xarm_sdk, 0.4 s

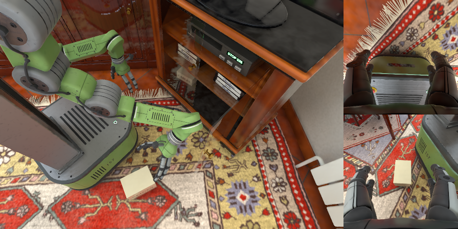R 113 -419 307, -72 22 -66, 29 96 0, 126, tips 18 -74 147, 18 74 147, -18 74 147, -18 -74 147. L 331 6 298, -6 0 -100, 3 -100 0, 126, tips 18 74 147, 18 -74 147, -18 -74 147, -18 74 147. Camera 22 -642 1067, 37 35 -86, 67 -74 -2
right.set_servo_cartesian([113.4, -418.7, 307.0, 179.7, -48.7, 163.6])
right.set_gripper_position(850)
right.move_thumb(18.5, -73.8, 146.7)
right.move_index(18.4, 73.7, 146.7)
right.move_middle(-18.4, 73.7, 146.7)
right.move_ring(-18.4, -73.7, 146.7)
left.set_servo_cartesian([330.9, 6.1, 298.2, -179.9, 3.3, 1.7])
left.set_gripper_position(850)
left.move_thumb(18.4, 74.0, 146.6)
left.move_index(18.4, -74.1, 146.5)
left.move_middle(-18.4, -74.1, 146.5)
left.move_ring(-18.4, 74.1, 146.5)

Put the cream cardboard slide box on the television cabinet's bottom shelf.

right.set_servo_cartesian([113.3, -418.2, 271.0, 179.8, -48.7, 163.6])
right.move_middle(-18.4, 73.6, 146.7)
left.set_servo_cartesian([330.9, 6.3, 263.0, -179.9, 3.3, 1.7])
